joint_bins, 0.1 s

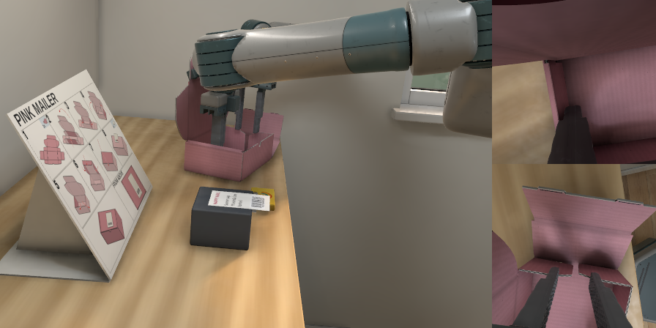R joints 74 33 -78 89 -104 92 -40, 661 -195 81, 2 0 -100, -100 -7 -2, 43. L joints 77 14 -88 81 77 -86 71, 644 16 50, 0 0 -100, 6 -100 0, 0. Torso joints 798. Base. Camera 37 1199 475, 39 -87 -31, -90 -43 8

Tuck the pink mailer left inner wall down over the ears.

128 128 128 128 128 128 128 91 128 128 128 128 128 128 128 0 128 128 128 128
